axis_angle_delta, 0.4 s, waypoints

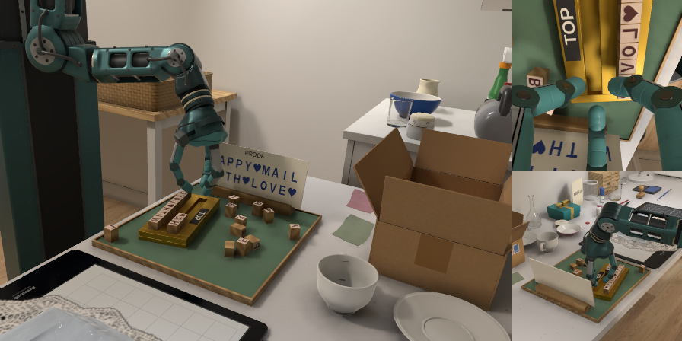R 329 104 63, 0 -1 -100, -100 9 0, 27, tips 0 -22 153, 19 11 153, -19 11 153. Base. Camera 923 -443 399, -60 72 -35, 75 65 8

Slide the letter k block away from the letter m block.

position: 11.2 0.8 -0.5; rotation: 0.05 0.01 -1.00 8.8; gripper: 2.6; thumb: 0.0 0.1 0.0; index: -0.1 0.0 0.0; middle: 0.1 -0.1 -0.1
base: 0.0 0.0 0.0
